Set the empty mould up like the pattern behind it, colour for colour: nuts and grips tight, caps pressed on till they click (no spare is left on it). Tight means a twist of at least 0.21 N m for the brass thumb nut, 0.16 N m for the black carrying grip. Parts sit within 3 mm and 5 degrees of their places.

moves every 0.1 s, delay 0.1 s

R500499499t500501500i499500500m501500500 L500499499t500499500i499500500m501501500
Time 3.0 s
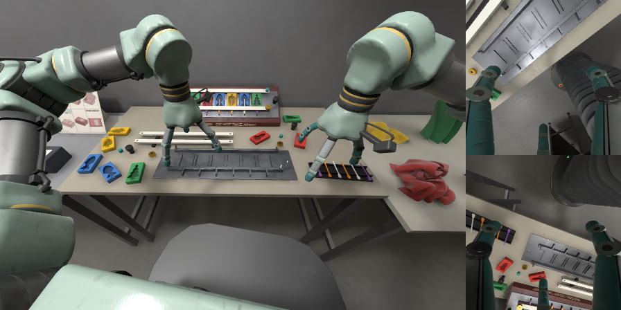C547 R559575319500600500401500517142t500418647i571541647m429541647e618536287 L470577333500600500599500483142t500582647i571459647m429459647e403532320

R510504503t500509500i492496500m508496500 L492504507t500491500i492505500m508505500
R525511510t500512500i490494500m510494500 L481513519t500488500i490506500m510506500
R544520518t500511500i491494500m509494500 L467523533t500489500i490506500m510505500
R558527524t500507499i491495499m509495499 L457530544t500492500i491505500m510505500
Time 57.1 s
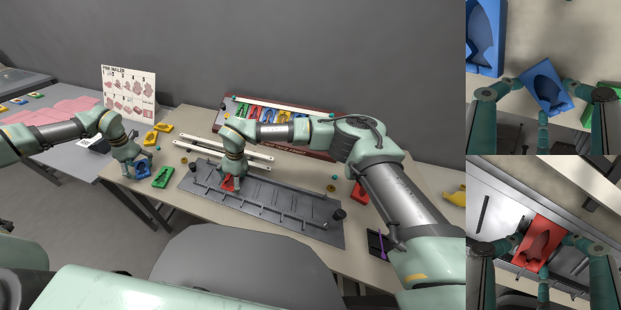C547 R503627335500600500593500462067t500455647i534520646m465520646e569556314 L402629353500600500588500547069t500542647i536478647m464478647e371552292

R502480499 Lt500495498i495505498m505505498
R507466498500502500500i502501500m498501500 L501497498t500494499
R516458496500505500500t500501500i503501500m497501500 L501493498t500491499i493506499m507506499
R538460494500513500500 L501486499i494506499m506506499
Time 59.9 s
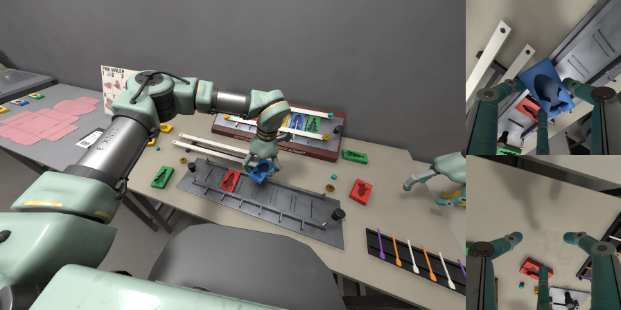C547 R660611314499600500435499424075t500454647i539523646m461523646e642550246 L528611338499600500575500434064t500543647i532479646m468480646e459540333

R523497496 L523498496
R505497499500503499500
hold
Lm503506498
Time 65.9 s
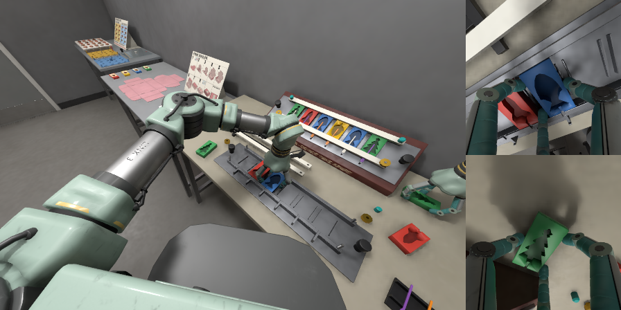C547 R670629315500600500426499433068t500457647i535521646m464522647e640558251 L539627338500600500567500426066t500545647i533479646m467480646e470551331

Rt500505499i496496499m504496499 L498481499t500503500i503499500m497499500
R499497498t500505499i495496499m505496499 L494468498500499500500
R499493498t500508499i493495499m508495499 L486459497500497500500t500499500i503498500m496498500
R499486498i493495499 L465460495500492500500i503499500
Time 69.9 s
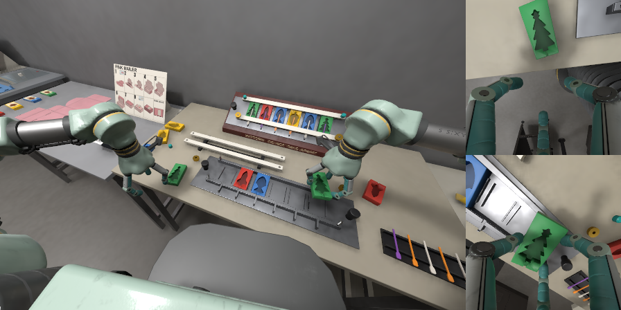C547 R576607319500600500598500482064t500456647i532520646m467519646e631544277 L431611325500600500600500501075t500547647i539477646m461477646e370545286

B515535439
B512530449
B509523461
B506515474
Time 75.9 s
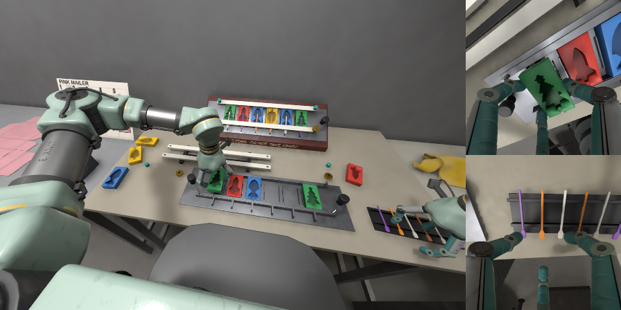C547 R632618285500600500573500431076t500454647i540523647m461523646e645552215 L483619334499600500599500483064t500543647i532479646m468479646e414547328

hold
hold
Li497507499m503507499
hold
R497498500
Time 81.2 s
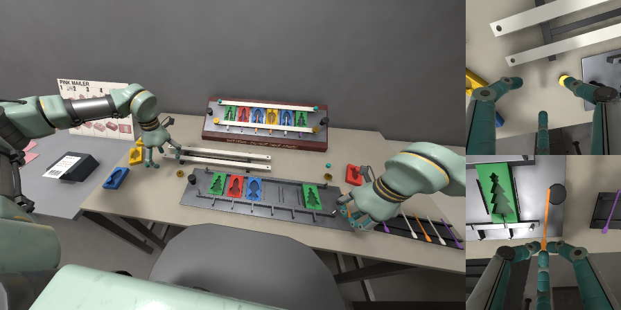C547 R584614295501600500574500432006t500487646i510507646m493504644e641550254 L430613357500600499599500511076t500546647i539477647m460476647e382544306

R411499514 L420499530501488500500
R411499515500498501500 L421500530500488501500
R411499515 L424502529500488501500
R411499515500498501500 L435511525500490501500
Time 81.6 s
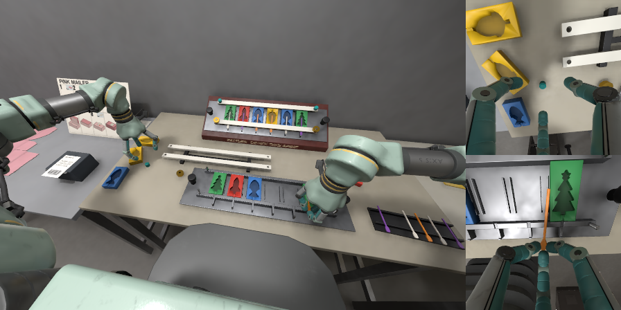C547 R556614300501600500575500434006t500487646i510507646m493504644e624551284 L405613367501600500597499524076t500546647i539477647m460476647e378545302

R413500514 L450519519501492501500
R423508512500498501500t500503499i498495498m499500501 L470518510
R438514509
R461514505 L497502500
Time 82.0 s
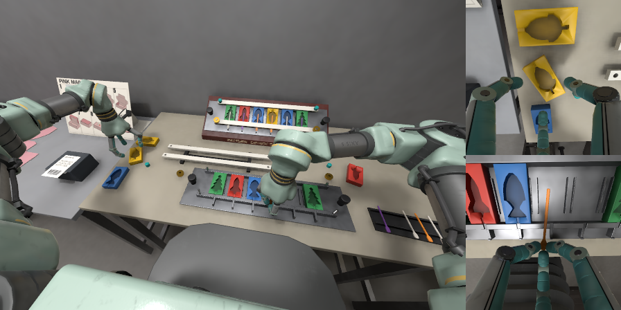C547 R528615305500600499576499435006t500487646i510507646m493504644e598553304 L386618374501600499594500534076t500546647i539477647m460476647e381548304

R481508501t500503499
Rt500502499i498496498
Ri499497499m499501500
hold
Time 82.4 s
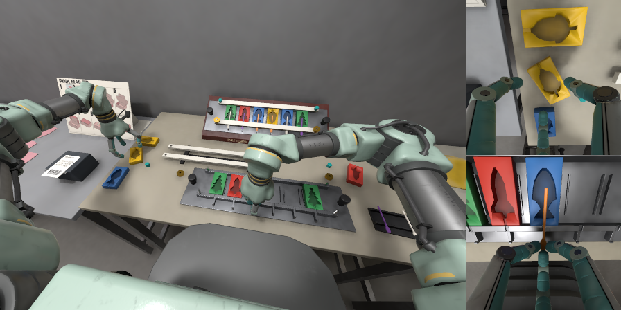C547 R518618307500600499577499436007t500486647i511506646m492504645e588556309 L385619375500600500594500534076t500546647i539477647m460476647e381548305

Rt500502499
Ri498497498
R501499499t500503499i497496498m501499500
R502499498t500504498i496496497m502499499 L503497498
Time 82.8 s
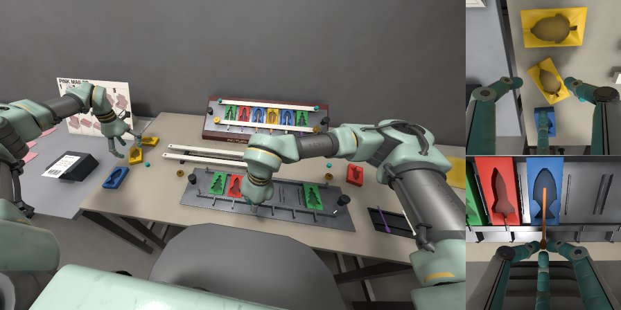C547 R518618307500600499577500436008t500486646i511506646m491505645e588556309 L385619375500600500594500534076t500546647i539477647m460476647e381548305

R503499498
L503497498
Ri496495498
R501499499m501499500
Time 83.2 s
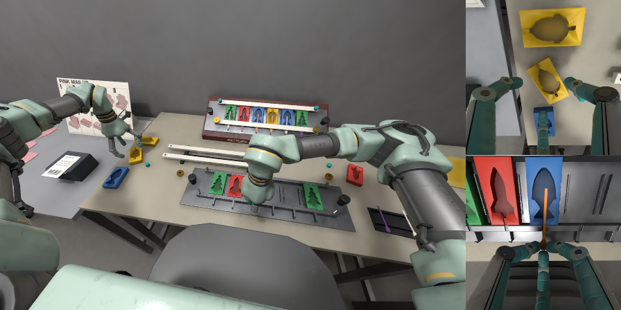C547 R518618307500600500577500436007t500487646i511507646m493504644e588557309 L386619375500600500594500534076t500546647i539477647m460476647e381548305

hold
hold
Rm498501500
hold
Ri497495498
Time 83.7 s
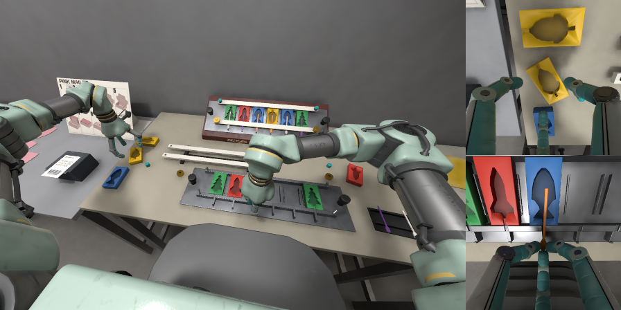C547 R518619307500600500577500436006t500487646i511507646m494504644e588557309 L386619375500600500594500534076t500546647i539477647m460476647e381548305

hold
Rm498501500
hold
hold
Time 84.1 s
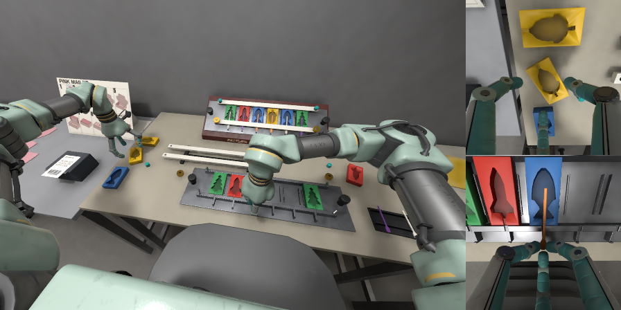C547 R518619307500600500577500436008t500487646i511507646m491505644e588557309 L386619375500600500594500534076t500546647i539477647m460476647e381548305

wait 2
R501500498501498500500 L502510497t500503500i503499500m497499500
R501502497501496500500 L502522496
R501509497 L502528495
R500516497 L501524496i501499500
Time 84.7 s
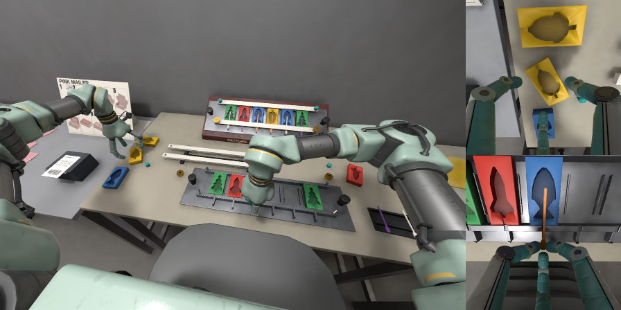C547 R518619307500600500578500437009t500487646i511506646m490506644e588557309 L386622374500600500594500534080t500548647i541476647m459476647e381550305

R500520498 L502515498
R501519498
R501512499
L501498498
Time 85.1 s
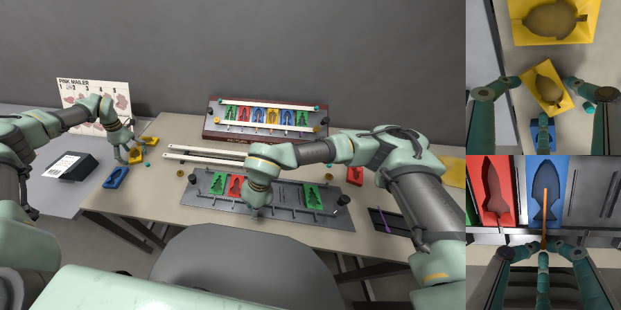C547 R518624306500600500579500439009t500487646i511506646m490506644e588560309 L386629374500600500594500534081t500549647i542476647m458476647e381553305

hold
hold
hold
Rt500503499i498496498m499501500 Lt500496500i496502500m504502500
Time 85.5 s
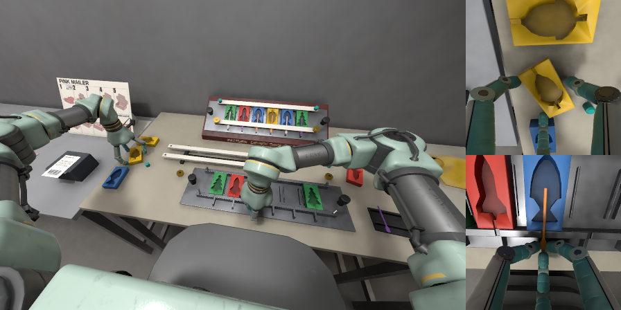C547 R518626306500600500579500438009t500487646i511506646m490506644e588561309 L386629374500600500594500534081t500549647i542476647m458476647e381553305

R501498499t500501500i499499500 L501499499t500488500i490506500m510506500
Rt500499500i501500500 Lt500488500i490506500m510506500
Rt500498500i502501500m498501500 Lt500498499i497502499m503502499
R501498499t500497499i503501499m497501500 Lt500496498i496504498m504504498
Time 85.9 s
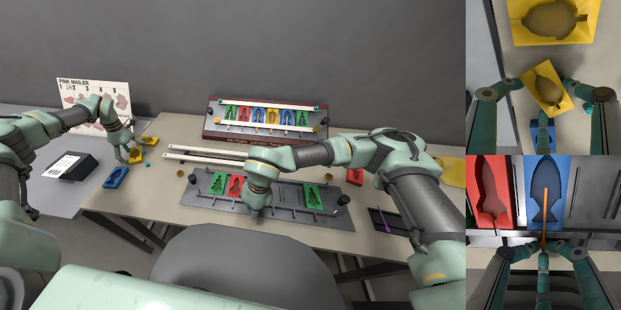C547 R518626306500600500579500438010t500486647i511507647m489506644e588561309 L386629374500600500594500534068t500543647i536478647m464478647e381553305

R501496499t500496500i504502500m496502501 Lt500494498i494506498m505505498
R501489499t500494500i506503500m495503501 L501496499t500491499i493506499m507506499
R502480498m495503502 L501493498i494506499
R510469496 L501486498i495506499m505505499
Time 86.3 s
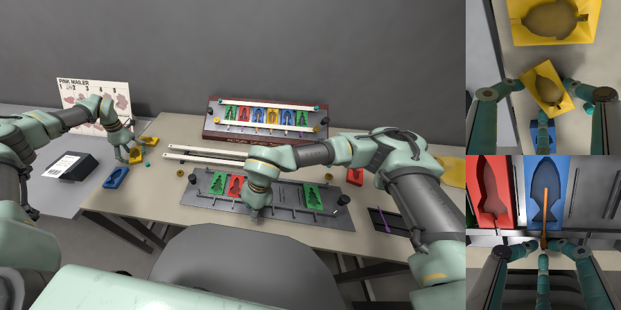C547 R518625306500600500579500438020t500481646i516509646m486508645e588561309 L386629374500600500594500534066t500543646i534479646m466479646e381553305

R522462494m497502501 L501478498500499500500t500492499i496506499m504506499
R545466490500501500500 L505465497500497500500i494505499m506505499
R566476486 L513455494500494500500
R582488483500502500500 L534456488500485500500
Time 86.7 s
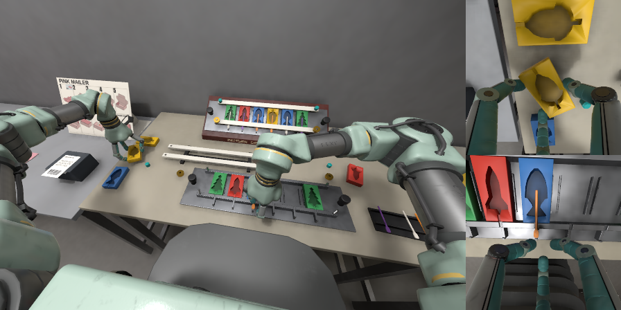C547 R524615305500600501579500438027t500478646i518511646m482511646e594553306 L387624374500600500594500535065t500543647i533479646m467479646e381550304

R588494482 L556464481500474500500
R589498482500502500500 L573478476500466500500
R588499482499502500500 L580489474500461500500
R588499481 L583495473500460500500i497506499m503505499
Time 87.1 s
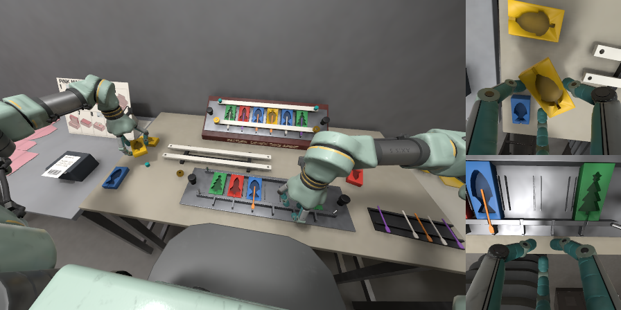C547 R550612300499600501578501437027t500478646i519511646m481511646e620549288 L400612369500600500583500556063t500543647i532479646m468479646e378545302

R588499481499502499500 L584498472499459500500e518501520
R589499481500502499500 L584498472499459500500e523500524
R589499481 L584498472500459499500
R589500481500502500500 L584499472500459499500
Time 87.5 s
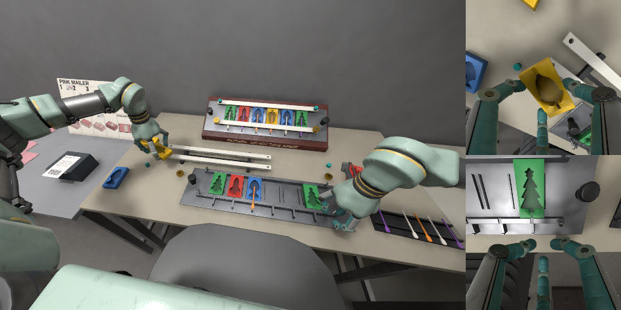C547 R579612294499600500576500435027t500478646i519511646m481511646e639548258 L427611361499600500551500586063t500543647i532480646m468479646e382546307

R588499482500502500500 L584499472500459499500m502506499
R588499482500502499500 L584499473500459500500
R588499482500502499500 L584499473500459500500
R588499482 L583499473500459499500
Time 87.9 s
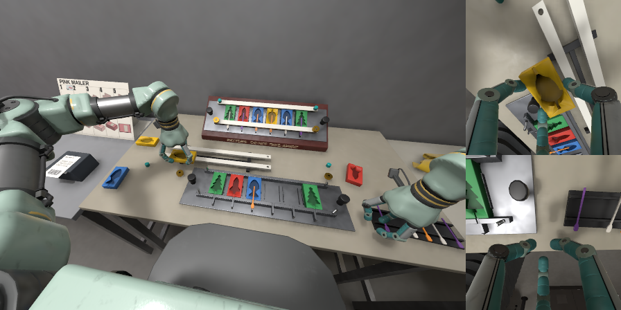C547 R607612289499600500575501433027t500478646i519511646m481511646e645550229 L454611352500600500508500600063t500543647i532480646m468480646e393547317

R588499482500502499500 L583499472500459499500
R587499481 L583498472500459499500
R585502482500502499500 L583498472500459499500
R574510484 L582499473500459499500
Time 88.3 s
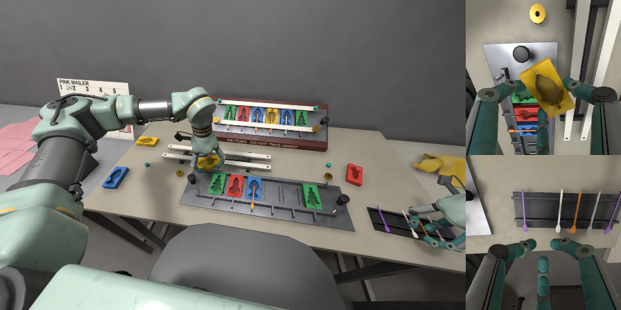C547 R636612283499600500573501432027t500478646i519511646m481511646e645552213 L481611344500600500463500593063t500543647i532480646m468480646e413552328

R558519487 L582499473500459499500
R535517492 L582499473500459499500i498506499
L583499472500459500500
R505502498 L582500472500459500500
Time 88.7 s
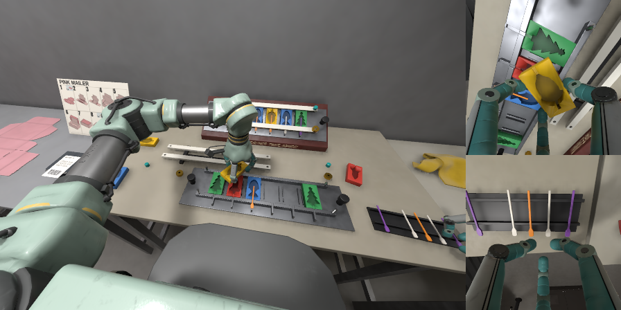C547 R657617278499600500572501431027t500478646i519511646m481511646e644553209 L508611335500600500426500567063t500543647i532480646m468480646e438557334

L579503473500460500500
L565515477500467499500
L548527483500476499500
L526525490500486499500
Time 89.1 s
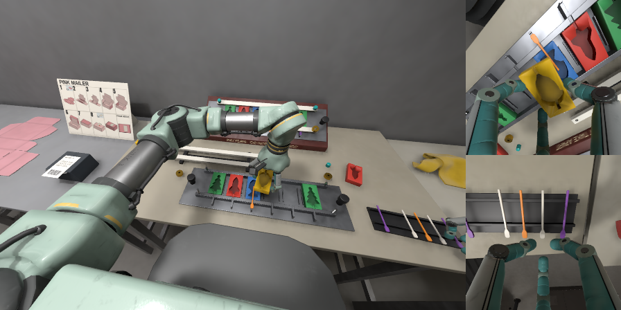C547 R658618278499600500572500431027t500478646i519511646m481511646e643553209 L534613326499600500404499529063t500543647i532480646m468480646e464562332

L511515495i499507499m501506499
hold
L499500499
hold
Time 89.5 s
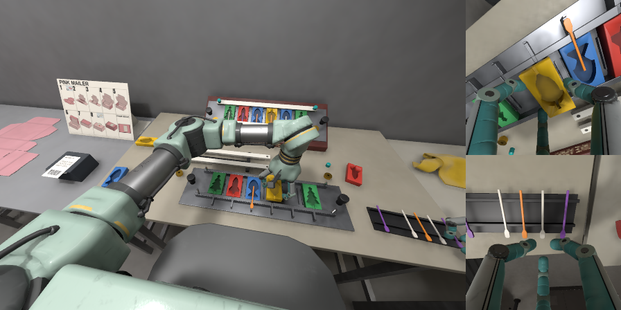C547 R658618278500600500572500431027t500478646i519511646m481511646e643553209 L541619324500600499401500517063t500544647i532480646m468480646e471567330

hold
hold
hold
R497498500 L497499500
hold
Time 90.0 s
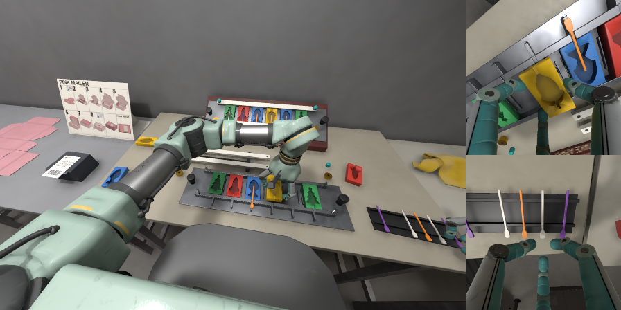C547 R658618278500600500572500431027t500478646i519511646m481511646e643553209 L541620324500600499401500517063t500544647i532481646m468480646e471567330

R497498500 L497499500
hold
hold
hold
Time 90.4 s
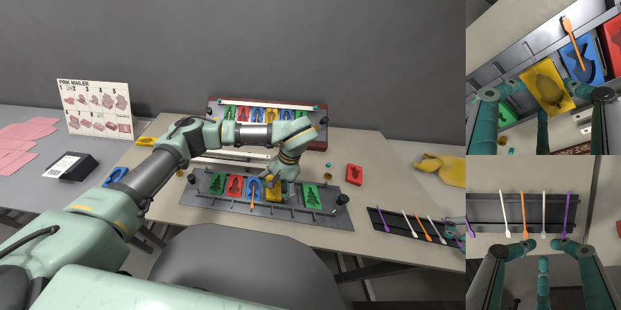C547 R658618278500600500572500431027t500478646i519511646m481511646e643553209 L540620324500600499401500517063t500544647i532481646m468480646e470567330

R499501499500501500500 L499499499501500500500
R499503499t500503499i495497498m504498499 L499501500501499500500t500492498i499505499m499505499
R499505499t500503500i498499500m502499500 L499508500i500504499
R499506499t500501500i498499500 L499515500t500493499
R498506499t500503499i496498499m504498499 L499518499i498502499m502502499
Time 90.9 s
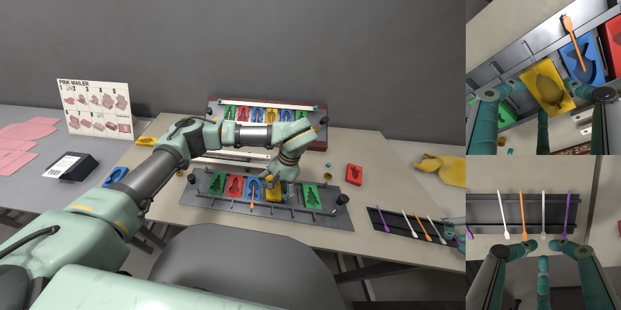C547 R658620278500600500572500430022t500481646i516509646m483510646e643553210 L540621325500600500401500516064t500544646i532480646m468480646e470568330

R498507499t500500501i499500500m500499500 L499517499
R498510499t500503499i496498498m504498498 L499511499m501502500
R499513499t500499500i500500501m500500501 Lm501503500
R499514499t500500501i502501501m499501501 Lt500494499i499504500m501504500
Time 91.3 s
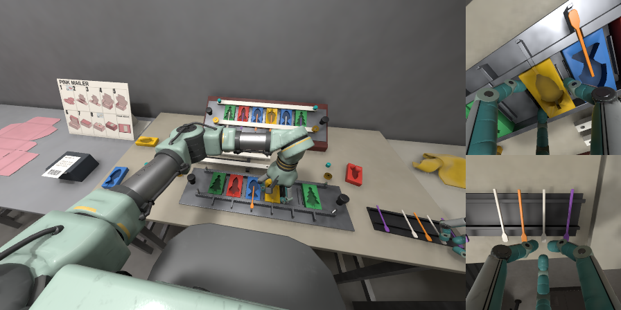C547 R657623278499600500572500430017t500483646i513508645m486508645e644553210 L540627324500600500401500516064t500544647i532479646m468479646e470572329

R499514499t500499501
R499509499i502501501 L499499499
hold
R499500500
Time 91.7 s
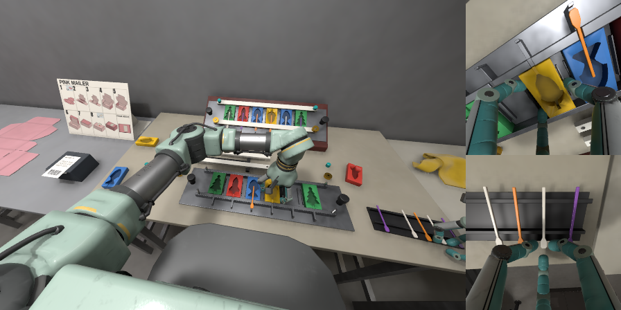C547 R658627278499600500572500430021t500482647i516509646m484509646e644553211 L540627324500600500401500516064t500544647i532480646m468480646e470572329

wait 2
R499499499t500505500i495497500m503498500 Lt500497500i499502500m500502500
L499498499t500501500i500501500m501500500
R499499499m504498500 Lt500502500i501499500m499499500
Ri497498498m502499499 L499496499t500503500i503499500m497499500
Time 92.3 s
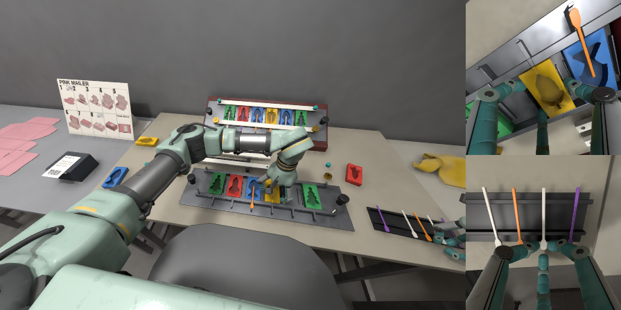C547 R658628279499600500572500430015t500485647i513508647m486508646e644553211 L540627324500600500401500516064t500544647i532479646m468479646e470572329

Rt500504498i494496497m505497498 L499490499t500503500i504498500m496498500
R499497499 L498481499
R499490499t500505498 L492470500t500499500i504498500m495498500
R497481499i497496498 L483463501i504499500
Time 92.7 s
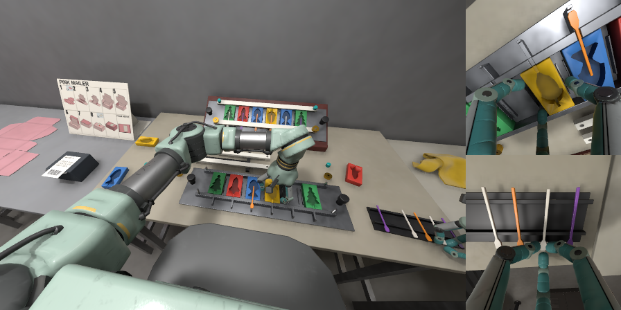C547 R658628278499600500572500430009t500487646i510507646m490506645e644553211 L540625324500600500401500516071t500548647i535478646m465477646e470571329

R491469500 L461466504m496500501
R481462502i497495498 L441474506500499500500
R459465507 L424485508e430498508
R438474511 L417492509e423502503
